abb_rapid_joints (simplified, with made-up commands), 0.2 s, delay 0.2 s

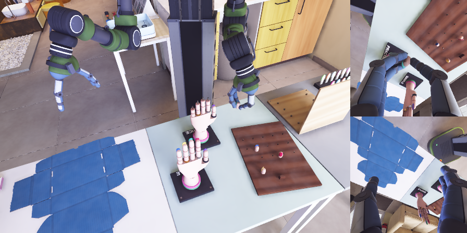R joints 3 14 115 -11 -91 -167, 565 -269 353, -1 0 -100, -94 35 0, 126, tips 0 -75 146, 12 74 147, -12 74 147. L joints 4 -14 123 -26 -87 -131, 385 275 209, -7 -10 -99, 56 82 -12, 4, tips 0 10 144, 12 -11 146, -12 -11 146. Torso joints 800. Base. Camera 1031 237 792, -67 -24 -71, -24 97 -10
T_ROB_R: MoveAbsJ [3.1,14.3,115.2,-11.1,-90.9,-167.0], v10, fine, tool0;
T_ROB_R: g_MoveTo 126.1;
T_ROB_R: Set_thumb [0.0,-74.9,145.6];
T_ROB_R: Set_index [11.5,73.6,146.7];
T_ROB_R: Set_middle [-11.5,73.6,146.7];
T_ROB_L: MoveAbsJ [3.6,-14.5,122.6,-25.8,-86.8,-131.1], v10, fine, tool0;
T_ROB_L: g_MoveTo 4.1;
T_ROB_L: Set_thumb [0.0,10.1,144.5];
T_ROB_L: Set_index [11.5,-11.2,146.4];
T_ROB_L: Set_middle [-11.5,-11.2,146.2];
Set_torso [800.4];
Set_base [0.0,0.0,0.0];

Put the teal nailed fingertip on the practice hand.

T_ROB_L: MoveAbsJ [-8.4,-13.1,129.3,-18.9,-88.8,-148.0], v300, fine, tool0;
T_ROB_L: g_MoveTo 0.0;
T_ROB_L: Set_thumb [0.0,-1.9,138.9];
T_ROB_L: Set_index [11.5,-1.0,142.1];
T_ROB_L: Set_middle [-11.5,-1.1,141.9];
Set_base [0.0,-0.1,0.0];
